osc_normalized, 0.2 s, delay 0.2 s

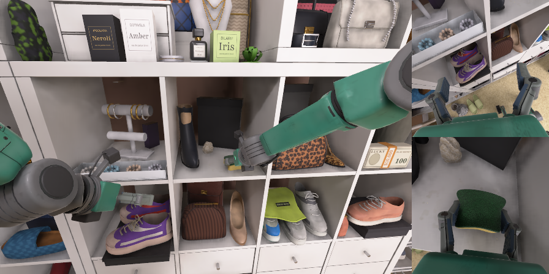R 745 -99 250, 78 13 -61, 16 -99 0, 71. L 485 215 290, 75 -13 -65, -17 -98 0, 116. Base. Head 2 20. Camera 136 4 581, 94 3 -35, 3 -100 0

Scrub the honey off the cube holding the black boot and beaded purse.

[0.087, 0.130, 0.000, 0.005, -0.006, 0.039, -0.21, 0.000, 0.000, 0.000, 0.000, 0.000, 0.000, -1.00, 0.000, 0.000, 0.000, 0.000, 0.000]
